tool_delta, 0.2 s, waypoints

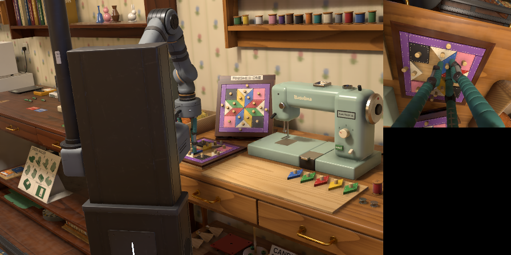R -47 584 1730, 0 100 0, -99 0 -11, 22. Base. Camera 1376, -2 28 96, 100 8 0

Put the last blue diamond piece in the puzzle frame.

R500499485 B500500500
